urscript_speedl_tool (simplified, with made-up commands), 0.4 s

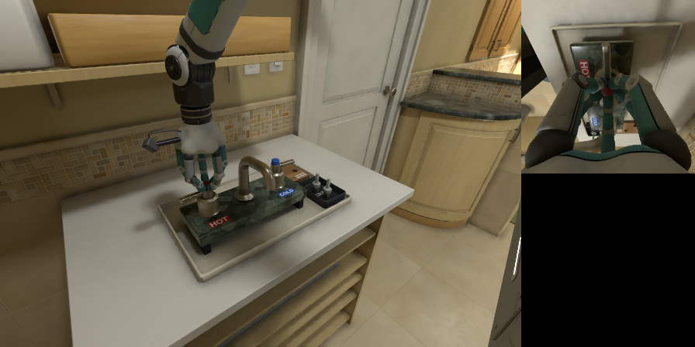R -126 318 500, 0 100 0, 34 0 94, 15, tips 0 -16 146, 14 -5 145, 8 12 146, -9 13 145, -16 -5 146. Base. Camera 469, 0 51 86, 100 0 0

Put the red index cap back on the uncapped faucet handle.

speedl(in_tool([-0.001, -0.003, 0.004, 0.00, 0.00, -0.02]), a=5)
rq_move(229)
set_thumb([0.000, -0.056, 0.034])
set_index([0.073, -0.022, 0.055])
set_middle([0.047, 0.068, 0.059])
set_ring([-0.044, 0.064, 0.052])
set_little([-0.078, -0.026, 0.057])
set_base([0.000, 0.000, 0.000])
